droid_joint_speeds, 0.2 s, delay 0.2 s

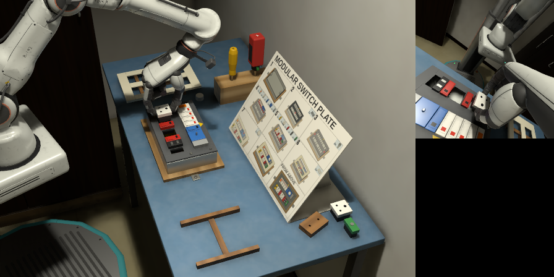R joints 14 35 87 -37 120 144, 506 -120 112, -4 2 -100, -94 33 4, 23, tips 21 35 176, 22 96 178, 9 63 89, -14 60 80, -31 59 72. Torso joints 496. Base. Camera -160 -1231 1155, 45 59 -67, 79 -61 -1

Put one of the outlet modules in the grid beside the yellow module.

[0.00, 0.02, 0.01, 0.02, -0.04, 0.02, 0.95, 0.000, 0.000, 0.000, 0.000, 0.000, 0.000, 0.000, 0.000, 0.000, 0.000, 0.000, 0.000, 0.000, 0.000, 0.000, 0.000, 0.000, 0.000, 0.00]
